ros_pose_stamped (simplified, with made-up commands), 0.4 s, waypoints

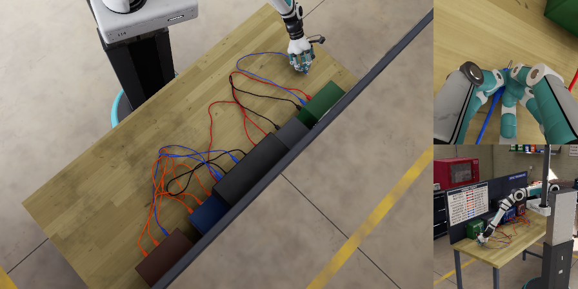R 325 652 33, 66 14 -74, -2 -98 -21, 4, tips 0 -8 143, 8 -3 144, 4 6 143, -4 13 145, -11 -8 145. Base. Camera 894 -44 1351, -27 15 -95, 37 93 4
pose: {position: {x: 0.3248, y: 0.6519, z: 0.0335}, orientation: {x: -0.932, y: 0.046, z: -0.347, w: 0.095}}
gripper: {position: 0.0035}
thumb: {thumb_x: 0.0000, thumb_y: -0.0083, thumb_z: 0.1433}
index: {index_x: 0.0083, index_y: -0.0027, index_z: 0.1435}
middle: {middle_x: 0.0044, middle_y: 0.0064, middle_z: 0.1430}
ring: {ring_x: -0.0040, ring_y: 0.0126, ring_z: 0.1452}
little: {little_x: -0.0106, little_y: -0.0078, little_z: 0.1452}
base: {forward: 0.0000, left: 0.0000, turn_left: 0.000}

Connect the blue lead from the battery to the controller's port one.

pose: {position: {x: 0.3630, y: 0.5552, z: 0.1308}, orientation: {x: -0.932, y: 0.037, z: -0.346, w: 0.099}}
gripper: {position: 0.0112}
thumb: {thumb_x: 0.0000, thumb_y: 0.0079, thumb_z: 0.1318}
index: {index_x: -0.0156, index_y: 0.0051, index_z: 0.1238}
middle: {middle_x: -0.0095, middle_y: -0.0133, middle_z: 0.1243}
ring: {ring_x: 0.0097, ring_y: -0.0140, ring_z: 0.1234}
little: {little_x: 0.0162, little_y: 0.0063, little_z: 0.1232}
base: {forward: 0.0001, left: 0.0001, turn_left: 0.000}
